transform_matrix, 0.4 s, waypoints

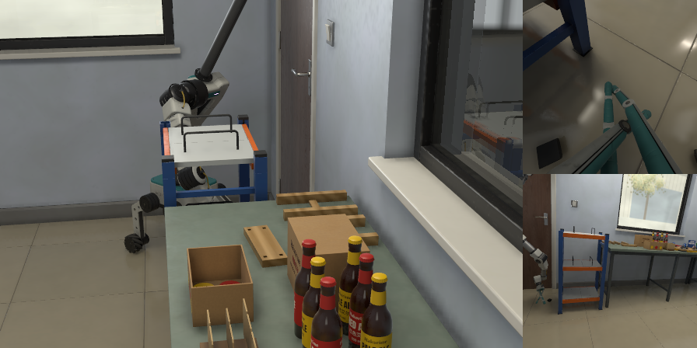R 431 -354 94, -15 -69 -71, -85 46 -27, 49, tips 0 79 173, -3 8 213, 1 -4 212. Base. Camera 2443 -2286 1620, -61 72 -34, 77 64 -1
matrix: -0.514 -0.845 -0.147 0.431 -0.557 0.459 -0.692 -0.354 0.653 -0.274 -0.707 0.094; gripper: 0.049; thumb: 0.000 0.079 0.173; index: -0.003 0.008 0.213; middle: 0.001 -0.004 0.212
base: 0.000 0.000 0.000

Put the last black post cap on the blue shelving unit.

matrix: -0.790 -0.594 -0.149 0.494 -0.513 0.775 -0.369 -0.305 0.335 -0.215 -0.917 0.101; gripper: 0.046; thumb: 0.000 0.080 0.173; index: -0.004 0.005 0.212; middle: 0.001 -0.002 0.212
